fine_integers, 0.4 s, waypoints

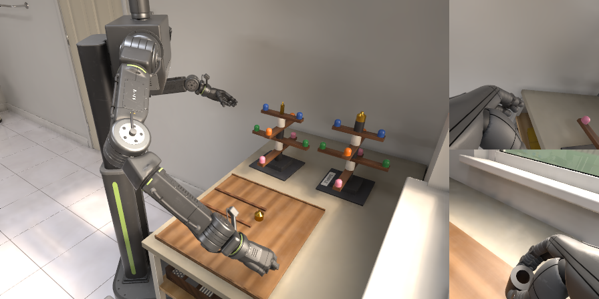R 396 -569 65, 21 40 -89, 89 -46 0, 24, tips 13 20 104, 20 55 105, 5 57 105, -8 34 52, -18 33 46. L 369 258 201, 61 -61 -51, -63 -76 15, 81, tips 13 10 103, 18 -89 104, 3 -90 105, -11 -90 102, -24 -88 86. Base. Camera 257 -1151 742, 5 87 -49, 100 -6 -1
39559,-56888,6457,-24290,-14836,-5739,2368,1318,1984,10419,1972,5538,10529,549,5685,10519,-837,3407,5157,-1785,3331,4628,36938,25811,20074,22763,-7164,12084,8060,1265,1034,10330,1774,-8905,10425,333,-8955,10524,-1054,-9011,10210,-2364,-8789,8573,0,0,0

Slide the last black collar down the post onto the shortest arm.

42923,-46987,11176,-21575,-17834,-5213,842,1418,3584,10019,1874,4754,10319,449,4785,10219,-832,3400,4842,-1789,3432,4388,36990,25823,20044,22767,-7160,12076,8060,1265,1034,10330,1774,-8905,10425,333,-8954,10525,-1054,-9011,10210,-2365,-8789,8573,1,2,0
